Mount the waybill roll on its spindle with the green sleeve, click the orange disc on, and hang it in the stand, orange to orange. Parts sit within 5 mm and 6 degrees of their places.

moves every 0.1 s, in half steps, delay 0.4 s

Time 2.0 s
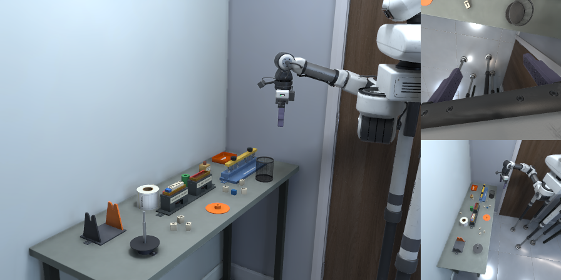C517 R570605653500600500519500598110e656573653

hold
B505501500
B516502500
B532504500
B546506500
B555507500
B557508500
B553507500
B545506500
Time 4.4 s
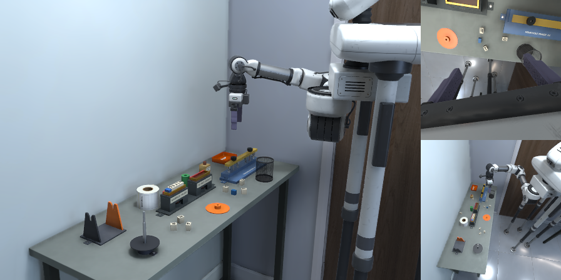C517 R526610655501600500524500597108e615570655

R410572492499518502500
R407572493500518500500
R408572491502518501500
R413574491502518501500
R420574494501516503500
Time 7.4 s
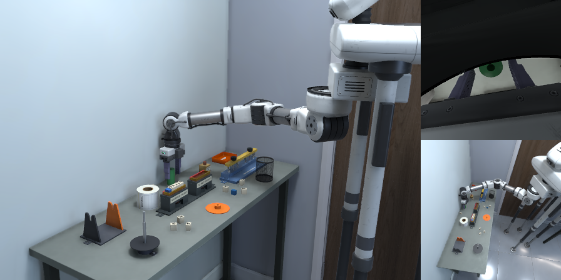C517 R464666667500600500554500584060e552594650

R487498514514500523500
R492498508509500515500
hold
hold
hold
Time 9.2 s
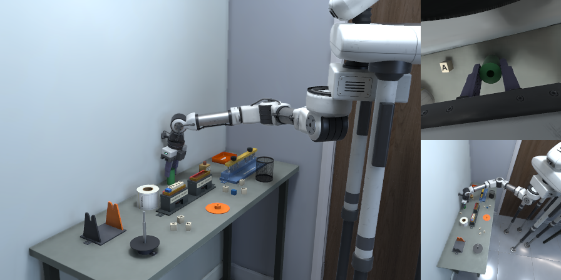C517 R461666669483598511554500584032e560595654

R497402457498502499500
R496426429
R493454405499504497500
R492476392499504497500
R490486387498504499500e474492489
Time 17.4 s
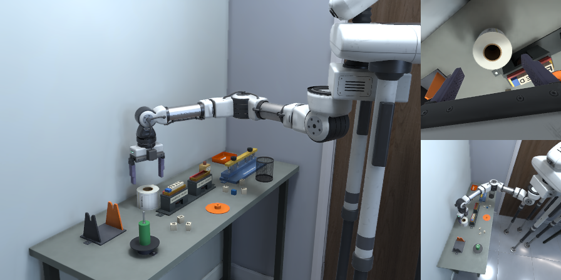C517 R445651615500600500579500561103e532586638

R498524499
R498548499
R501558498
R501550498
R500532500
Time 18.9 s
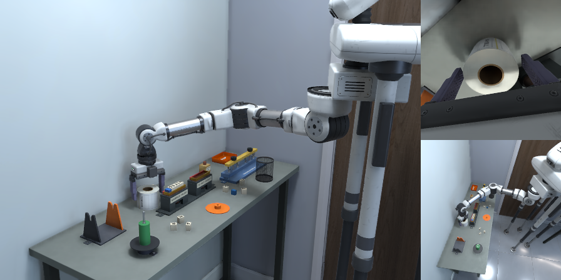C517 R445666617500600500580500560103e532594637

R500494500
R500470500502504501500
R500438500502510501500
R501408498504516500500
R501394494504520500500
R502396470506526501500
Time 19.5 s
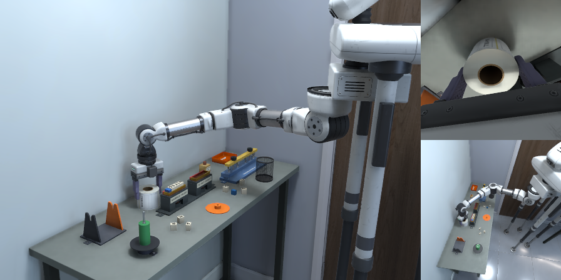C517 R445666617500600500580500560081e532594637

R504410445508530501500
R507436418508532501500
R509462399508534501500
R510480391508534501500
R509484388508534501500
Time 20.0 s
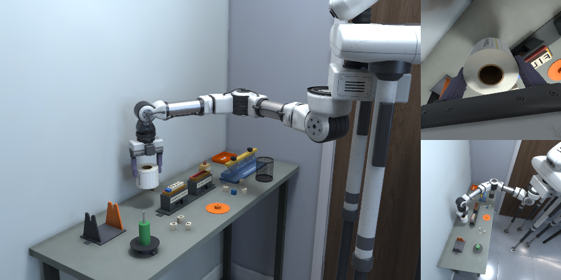C517 R445642613500600505590498545081e531582638

R509486388506534501500
R512486387508532501500e454494441
R511486389508532501500
R511486389508532501500
R509486388508534501500
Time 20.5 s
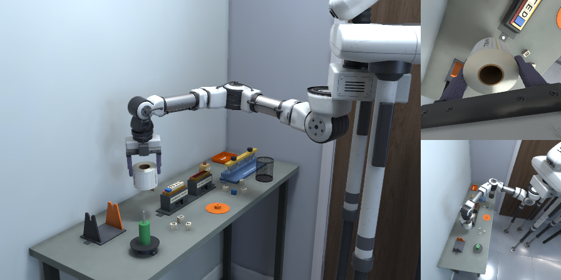C517 R447633586501599513599497515081e523574629

R510488387508532501500
R511488389508532501500
R511494394506532502500e470478413
R509518419504524502500e479488432
R504544450504514502500e485510454
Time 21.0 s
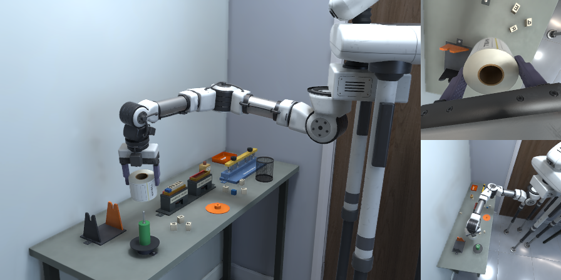C517 R450630557505598519599498485081e511572612

R502558479502506501500e490524478
R501554494500502500500
R500532500
hold
hold
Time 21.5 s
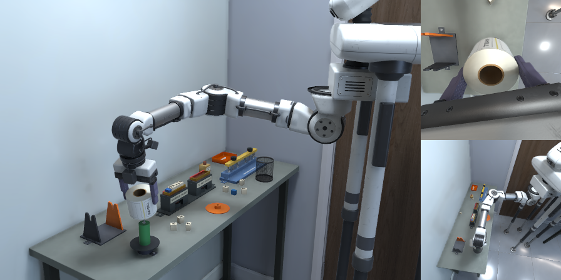C517 R451635536509597523594500465081e504571592

hold
R502506501
R501514503
R502514505
R504506511
R504502511492500503500
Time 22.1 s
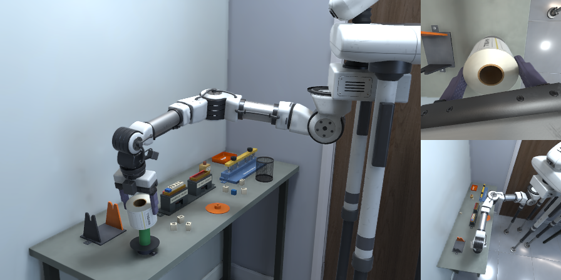C517 R451641536509597523594500465081e503574591

R502502510482500507500
R503504508476500509500
R502506505475500509500
R501510503480500507500
R499516502487500505500
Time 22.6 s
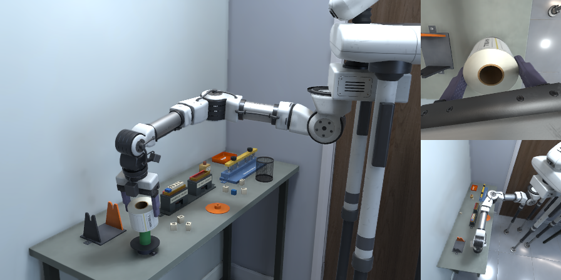C517 R452644537507598519594500465081e504575594

R500530500492500503500
R501544503
R501550503
R500550500
R501540498
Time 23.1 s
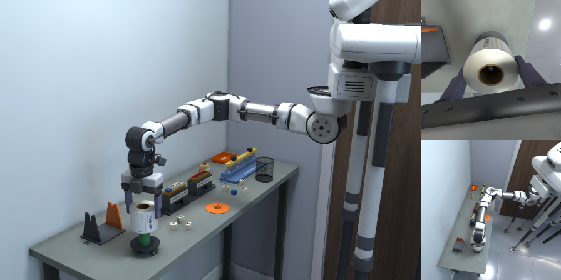C517 R453647538500600502594500465081e508579607

R500524500
R500510500
hold
hold
hold
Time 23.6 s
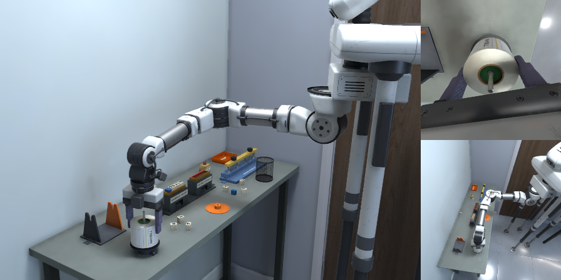C517 R453659538500600501594500465081e508585607

R500500500500500500517
hold
hold
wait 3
R500496500
R500472500500502500500
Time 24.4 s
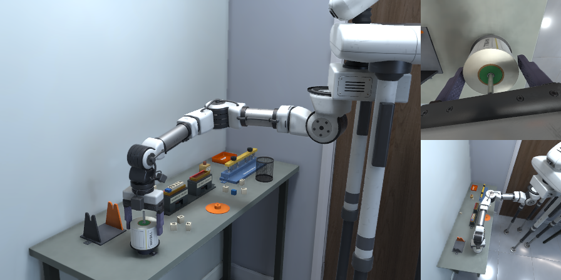C517 R453659538500600501594500465097e508586607

R502444501500506500500
R503416503500508500500
R509404510500512500500
R527420533500520500500
R547450562500528500500
R559482580500532500500
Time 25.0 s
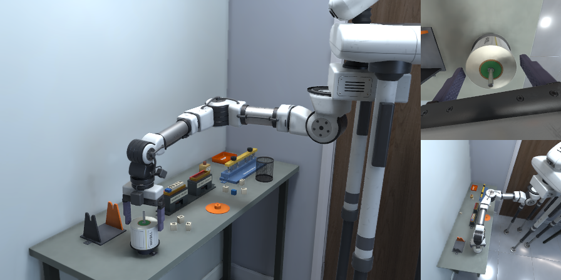C517 R453654539500600501593500463098e508583608

R564504584498532499500e562498588
R568514586499532497500e565508582
R567514588501532498500
R567514588501532498500
R567514588500532500500
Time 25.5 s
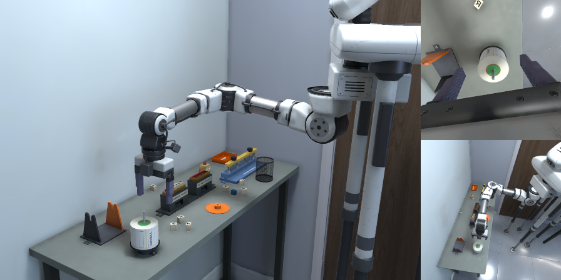C517 R461637550499600501584501445098e517573621

R565514587500532500500
R565514587500534500500
R568514586501532498500
R567512588501532498500
R565512587500532500500
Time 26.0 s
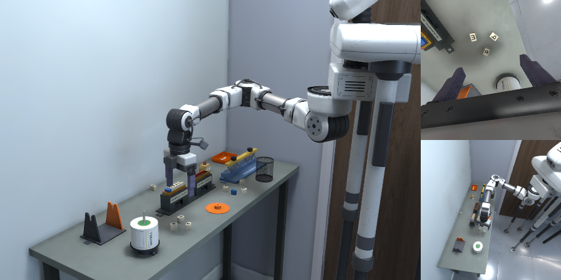C517 R479641572500600500564500423098e536573641

R565516587500532500500
R563526582498530499500
R557540575499528497500e591520517
R541564552501522498500e559536510
R522580529500514500500
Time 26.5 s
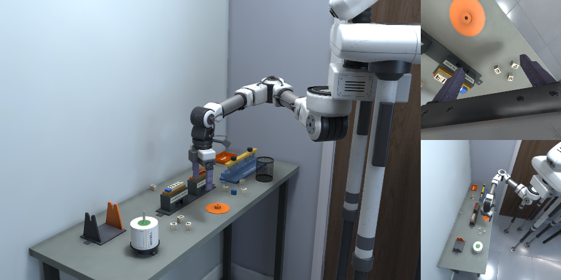C517 R497644595500600500539500408098e563573655

R508578512500508500500
R501564503
R500536500
R500512500
R500500500
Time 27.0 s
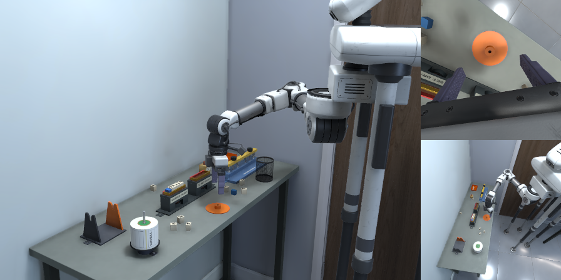C517 R509657611500600499518499402098e583579659

hold
R498504499500500500460
R500520500500500500460
R501536498500500500460
R501542498500500500460
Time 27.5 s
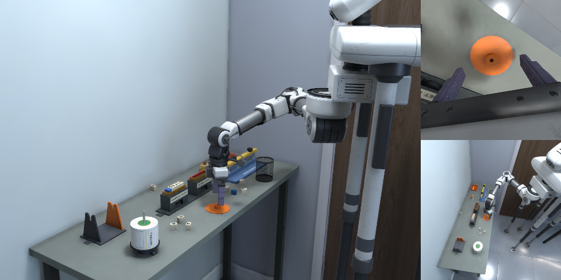C517 R510666611500600500516500401098e582584659

R499538497500500500472
R498522499
hold
hold
hold
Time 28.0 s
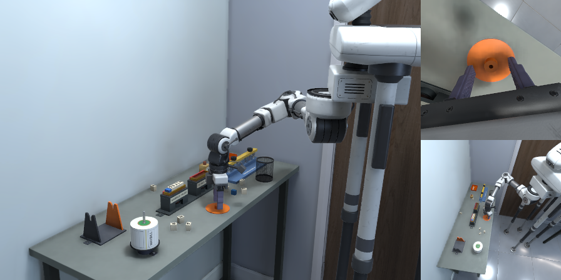C517 R510673611500600500516500401057e581587659

hold
hold
R500500500500500500474
hold
hold
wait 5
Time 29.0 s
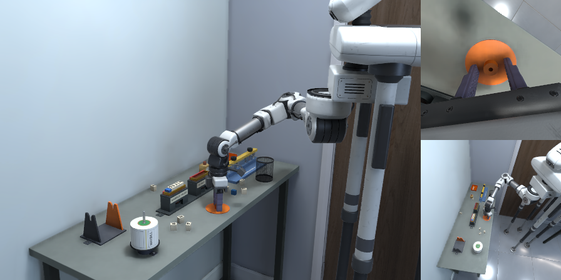C517 R509675611500600500516499401040e580589659

R500484500500502500496
R500456500
R501426498501504498500
R499404497499506497500
R491396485498512495500
R477402468496518494500
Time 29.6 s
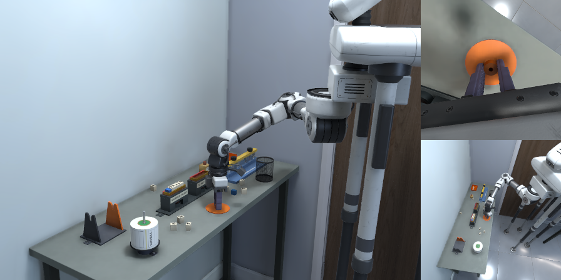C517 R509674611500600500516499401023e580588659

R458422447497522492500
R444450428498528490500
R434472415496530489500
R431482412496532489500e390504463
R431484412496532489500e393508456
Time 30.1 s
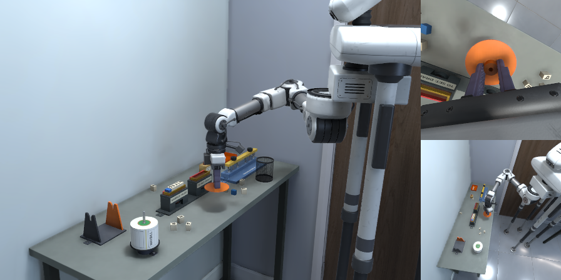C517 R507650608503600498507498400023e579575659

R431486412498530490500
R429486413497530492500
R430486411495532491500
R431486412496532489500
R431486412498532490500
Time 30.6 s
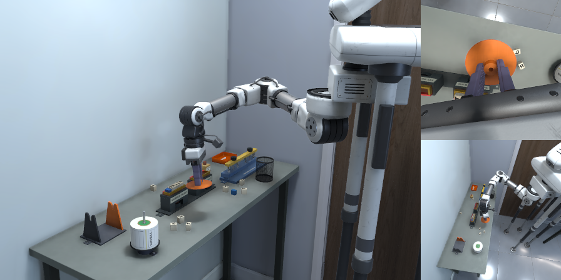C517 R491642587512599493480496402023e551573650

R431486412497532492500
R431486412495530491500
R431488413496530489500
R431490413498532490500
R442504427497526492500
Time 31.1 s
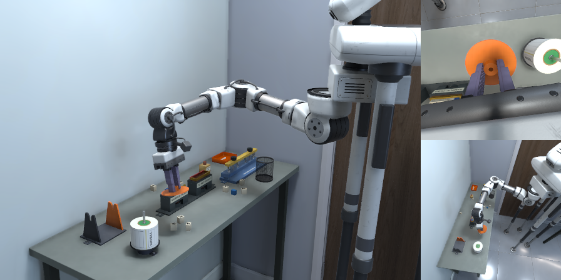C517 R472638564518597487452497412023e527573633

R465528454497516497500
R484536482
R495522496499502502500
hold
hold
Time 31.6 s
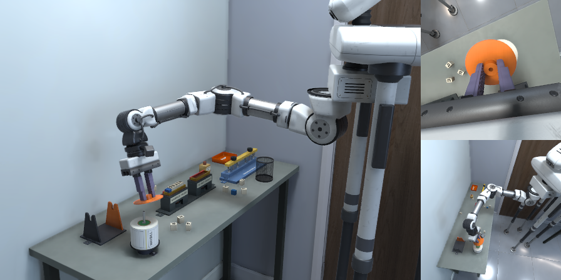C517 R454636542522595479431500428023e511575611

hold
hold
hold
R499500502
hold
hold
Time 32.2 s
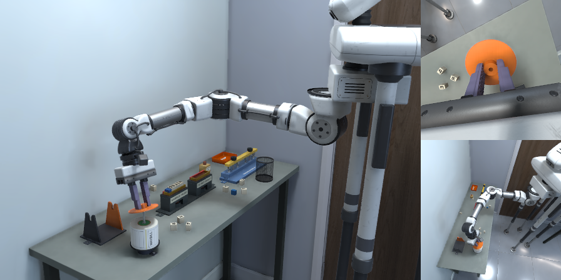C517 R452640539521595477428499430023e509578609

hold
R500508500
R499514497
R502512496
R504504495
R507502494
R505502493502500501500
R504502495509500508500
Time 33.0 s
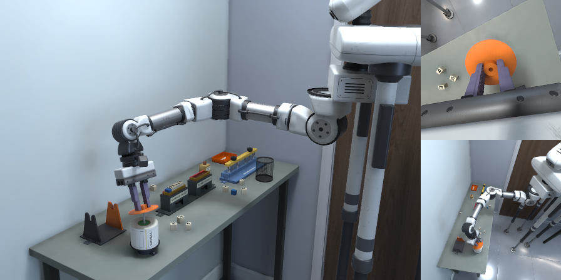C517 R452642539521595477428499430023e509579609

R501502498517500516500
R499504502523500523500
R497506503523500523500
R497504501515500515500
hold
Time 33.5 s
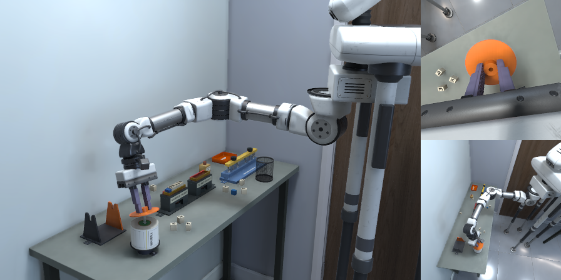C517 R453643538519596480428500430023e509578609

hold
R500512500507500505500
R500524500510500511500
R500530500
R499528502503500503500
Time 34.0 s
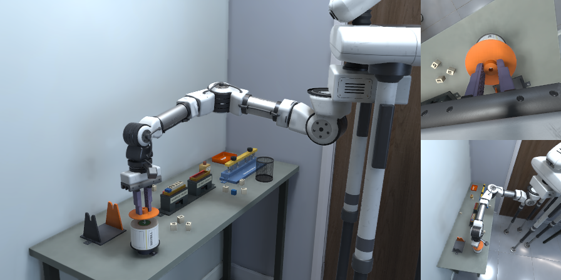C517 R453644538505600495428500430023e509571608

R499528502
R500524500
R501518498
R500522500
R500524500
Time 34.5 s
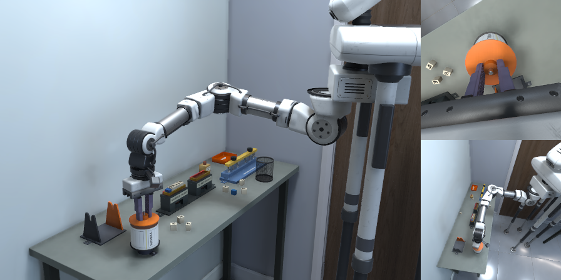C517 R453649538500600500428500430023e509572607

R502522501
R502516501
R502508501
R500502500
R500498500
R500496500
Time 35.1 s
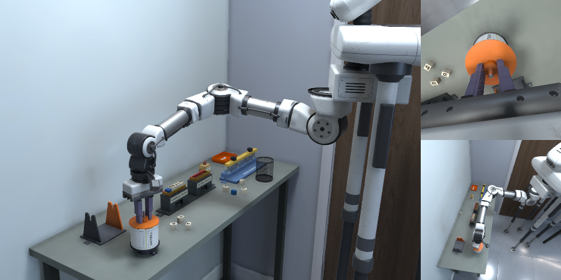C517 R453651538499600500428500430023e509573606

hold
hold
hold
R500514500
R500526500
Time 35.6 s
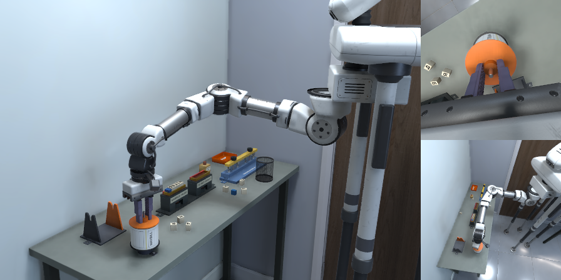C517 R453651539500600500428500430023e509572606

R502534501
R502542501
R502542501
R502538501
R502522501
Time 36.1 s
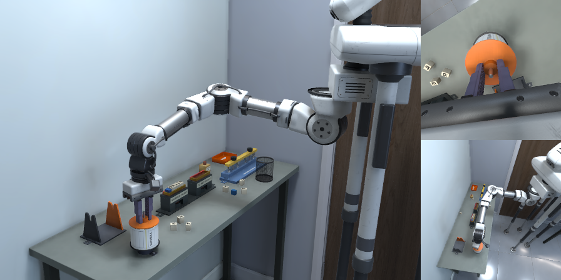C517 R452651538499600500428499430023e509573606

R502508501e502508505
R502500501
R502494501
hold
R500494500
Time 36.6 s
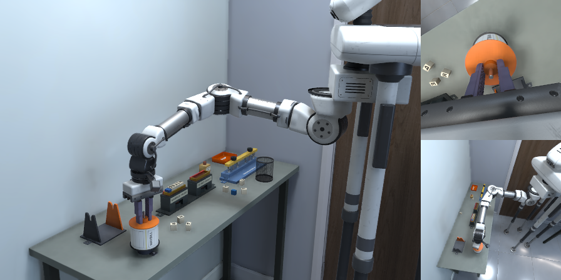C517 R453651538499600500429499430023e509573606

hold
hold
R500500500500500500540
R500504500500500500540
R500502500500500500540
R501498498500500500540
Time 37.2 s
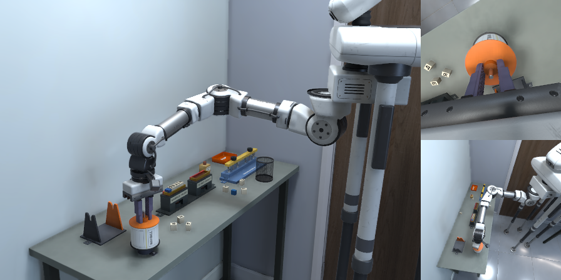C517 R453651539500600500428500430023e509573607

R500496500500500500540
R500494500502500501540
R500496500510504507540
R500498500521508516538
R500498500528510521500
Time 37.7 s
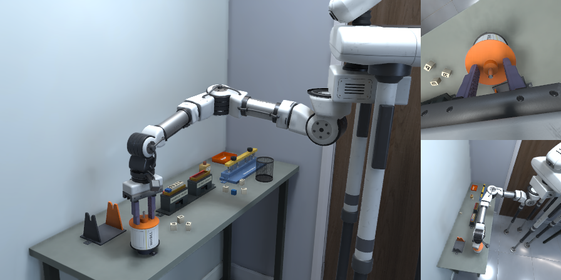C517 R453651538500600500428500430050e509573607

R500496500531512520500
R500496500531512520500
R501496498530512522500
R500500500532510522500
R499504502532510522500
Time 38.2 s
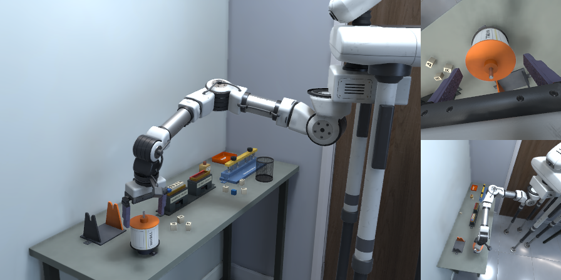C517 R453650539489598516424502435109e508568602

R498518504531512520500
R498528506531512520500
R497534507533512521500
R497532507532510522500
R498532506530510522500
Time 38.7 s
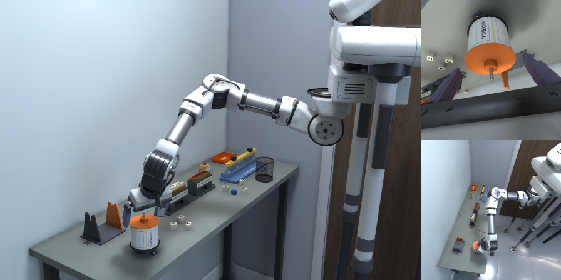C517 R453650539474586544417504444109e505563588

R498532506530512522500
R498528506529510519500
R498524504525508517500
R501514503515506511500
hold
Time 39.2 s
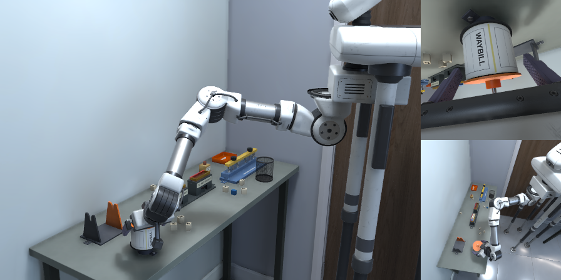C517 R452658541466564569411502454109e501569571

hold
hold
R500500500500500500467
hold
hold
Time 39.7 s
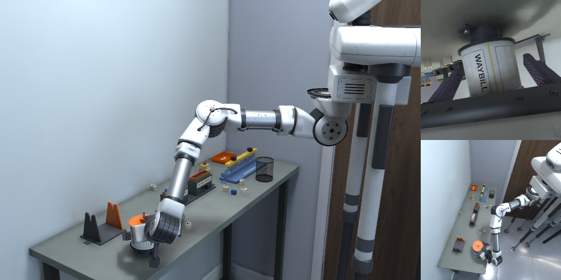C517 R451662541464550579409500459109e501578560

hold
hold
hold
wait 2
R500486500
R500460500
